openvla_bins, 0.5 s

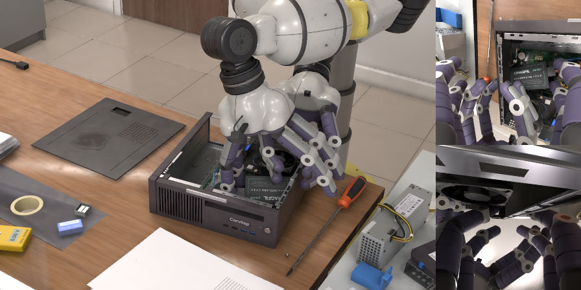R 160 57 1424, -22 88 -43, 97 18 -14, 38, tips 29 -32 234, 29 32 234, -29 32 234, -29 -32 234. L 135 81 1414, 34 84 43, -86 9 50, 202, tips 29 113 236, 29 -115 234, -29 -115 235, -29 115 234. Camera 930, 2 -84 -55

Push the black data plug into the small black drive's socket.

128 128 128 128 128 128 48 128 128 128 128 128 128 128 128 128 128 128 128 129 129 128 128 128 128 255 129 130 127 128 128 128 128 128 128 128 128 128
